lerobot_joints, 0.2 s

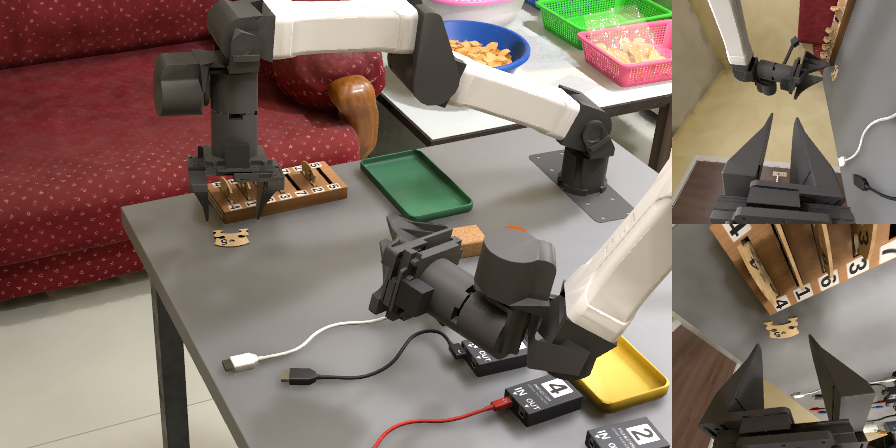R joints -1 66 20 90 78 -80, 571 -320 41, 8 21 -98, -98 20 -4, 62. L joints 28 36 117 -69 53 82, 459 -65 141, 43 -90 8, 21 1 -98, 28. Camera 890 871 797, -31 -79 -53, -94 35 2
{"right_j1.pos": -1.5, "right_j2.pos": 65.9, "right_j3.pos": 19.9, "right_j4.pos": 90.0, "right_j5.pos": 77.9, "right_j6.pos": -79.6, "right_grip.pos": 83, "left_j1.pos": 27.8, "left_j2.pos": 35.9, "left_j3.pos": 117.3, "left_j4.pos": -69.3, "left_j5.pos": 53.4, "left_j6.pos": 82.5, "left_grip.pos": 38}

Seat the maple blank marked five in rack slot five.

{"right_j1.pos": -1.5, "right_j2.pos": 65.9, "right_j3.pos": 19.9, "right_j4.pos": 90.0, "right_j5.pos": 78.2, "right_j6.pos": -79.5, "right_grip.pos": 83, "left_j1.pos": 27.8, "left_j2.pos": 35.9, "left_j3.pos": 117.4, "left_j4.pos": -69.3, "left_j5.pos": 53.4, "left_j6.pos": 82.5, "left_grip.pos": 38}
